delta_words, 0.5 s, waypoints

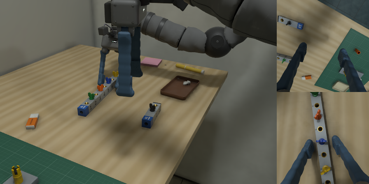R -93 387 820, -16 86 -48, -94 0 33, 46. L -14 225 498, 0 100 0, -18 0 -98, 80. Camera 1207, 1 46 89, 100 -1 0

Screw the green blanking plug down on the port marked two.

R up 49 tipaway 3 tipright 1 L right 0 tipaway 0
